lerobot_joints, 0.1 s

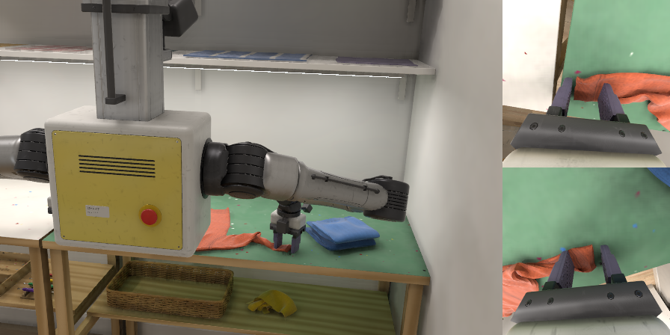R joints 56 64 -79 119 68 -80 76, 406 -312 795, 0 1 -100, -36 -93 -1, 46. L joints 60 73 -84 114 73 -73 50, 407 391 794, 0 0 -100, 12 -99 0, 45. Torso joints 357. Base. Camera -984 -388 1456, 95 13 -29, 14 -99 3
{"right_j1.pos": 56.4, "right_j2.pos": 64.4, "right_j3.pos": -78.9, "right_j4.pos": 119.2, "right_j5.pos": 68.3, "right_j6.pos": -79.7, "right_j7.pos": 76.2, "right_grip.pos": 49, "left_j1.pos": 60.3, "left_j2.pos": 73.0, "left_j3.pos": -83.9, "left_j4.pos": 114.4, "left_j5.pos": 72.8, "left_j6.pos": -73.5, "left_j7.pos": 50.1, "left_grip.pos": 48, "t1.pos": 357.1, "forward.pos": 0.0, "left.pos": 0.0, "turn_left.pos": 0.0}

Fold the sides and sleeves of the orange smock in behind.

{"right_j1.pos": 56.3, "right_j2.pos": 64.3, "right_j3.pos": -79.2, "right_j4.pos": 119.0, "right_j5.pos": 68.0, "right_j6.pos": -80.0, "right_j7.pos": 76.2, "right_grip.pos": 41, "left_j1.pos": 60.2, "left_j2.pos": 72.9, "left_j3.pos": -84.0, "left_j4.pos": 114.3, "left_j5.pos": 72.6, "left_j6.pos": -73.3, "left_j7.pos": 50.1, "left_grip.pos": 41, "t1.pos": 356.4, "forward.pos": 0.0, "left.pos": 0.2, "turn_left.pos": 0.0}
